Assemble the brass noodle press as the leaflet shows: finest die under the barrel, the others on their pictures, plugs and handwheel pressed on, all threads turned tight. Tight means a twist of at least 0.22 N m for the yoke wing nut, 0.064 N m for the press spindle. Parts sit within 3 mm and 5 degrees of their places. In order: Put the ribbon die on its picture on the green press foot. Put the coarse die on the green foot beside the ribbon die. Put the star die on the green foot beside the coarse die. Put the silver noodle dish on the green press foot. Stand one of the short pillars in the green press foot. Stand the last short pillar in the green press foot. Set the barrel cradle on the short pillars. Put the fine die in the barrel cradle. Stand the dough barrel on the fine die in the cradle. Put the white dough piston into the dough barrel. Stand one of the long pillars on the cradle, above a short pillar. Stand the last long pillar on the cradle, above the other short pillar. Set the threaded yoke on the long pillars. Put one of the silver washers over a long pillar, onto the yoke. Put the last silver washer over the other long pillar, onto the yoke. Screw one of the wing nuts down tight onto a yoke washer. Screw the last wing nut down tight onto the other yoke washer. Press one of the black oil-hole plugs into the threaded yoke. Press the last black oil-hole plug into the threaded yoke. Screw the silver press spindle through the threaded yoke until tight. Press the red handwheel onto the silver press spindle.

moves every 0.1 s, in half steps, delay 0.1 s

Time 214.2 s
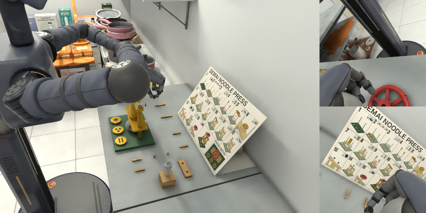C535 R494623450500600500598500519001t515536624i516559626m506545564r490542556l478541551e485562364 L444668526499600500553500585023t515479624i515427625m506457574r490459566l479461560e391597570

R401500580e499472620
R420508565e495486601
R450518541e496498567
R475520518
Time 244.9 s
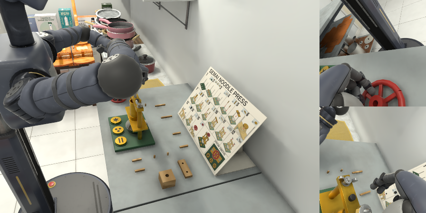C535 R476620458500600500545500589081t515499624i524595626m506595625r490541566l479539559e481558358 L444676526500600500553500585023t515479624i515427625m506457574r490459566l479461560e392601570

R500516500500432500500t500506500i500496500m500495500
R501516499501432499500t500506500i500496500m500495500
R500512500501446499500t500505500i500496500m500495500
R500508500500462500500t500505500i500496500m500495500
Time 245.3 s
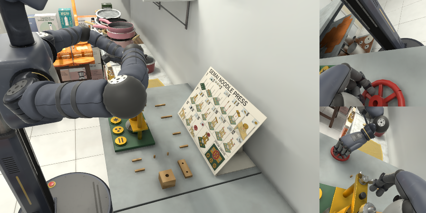C535 R476623458500600500497500600067t515507624i523590626m506588625r490541566l479539559e484568355 L444676526500600500553500585023t515479624i515427625m506457574r490459566l479461560e392601570

R500504500500480500500t500505500i500496500m500495500
Rt500505500i500496500m500495500
Rt500504500i500496500m500495500
R499500499500500500500t500504500i500495500m500495500
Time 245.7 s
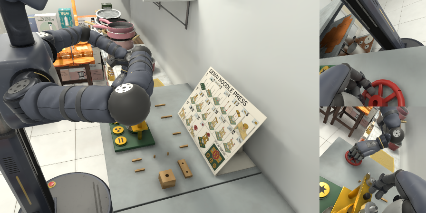C535 R476624459500600501479500598055t515513624i523585626m506582625r490541566l479539559e485572356 L444676526500600500553500585023t515479624i515427625m506457574r490459566l479461560e392601570

Rt500504500i500495500m500495500
R500500500i500495500m500495500
Rt500503500i500495500m500496500
Rt500503500i500495500m500496500
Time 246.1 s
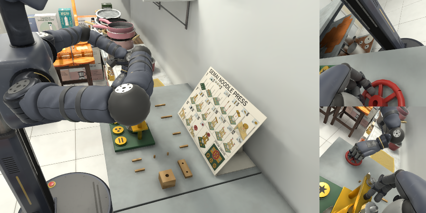C535 R476624458500600501479499598045t515517624i523579626m506575625r490541566l479539559e485572356 L444676526500600500553500585023t515479624i515427625m506457574r490459566l479461560e392601570

Rt500504500i500495500m500496500
Ri500495500m500496500
Rt500504500i500495500m500496500
Rt500504500i500494500m500496500
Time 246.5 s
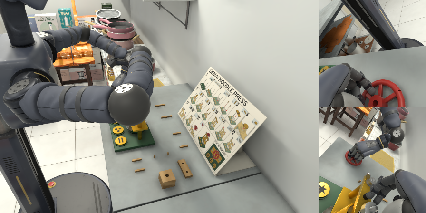C535 R476624458500600501479500598035t515521624i523572626m506570625r490541566l479539559e485572356 L444676526500600500553500585023t515479624i515427625m506457574r490459566l479461560e392601570

Rt500504500i500494500m500496500
Rt500504500i500494500m500496500
Rt500504500i500494500m500496500
Rt500504500i500499500m500495500
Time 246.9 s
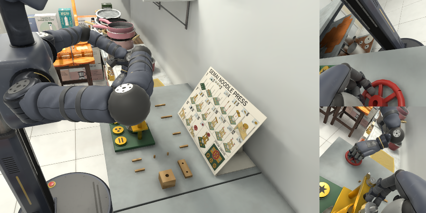C535 R476624458500600501479500598025t515526624i523565626m506566625r490541566l479539559e485572356 L444676526500600500553500585023t515479624i515427625m506457574r490459566l479461560e392601570

Rt500505499i500497499m500498499
R500500500500502500500t501514496i499492497m500495497r500500498l500500498e497490500
R500500500500516500500t502521493i498489496m500492496r500500497l501500497
R500500500500534500500t501516495i499491497m500493497r500500497
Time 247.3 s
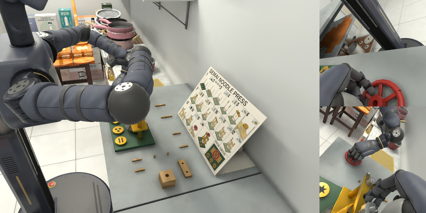C535 R476624459500600500481500598021t515528624i524563625m506564625r490541565l478539558e485571356 L444676526500600500553500585023t515479624i515427625m506457574r490459566l479461560e392601570

R499500499500552500500t501517495i499490497m500492497r500500497l501501497
R500500500500566500500r500500497
R500500500500572500500t502518495i498489497m500491497l500500498
R499500499500572500500t503521493i497488496m499490496r500501497l500500498
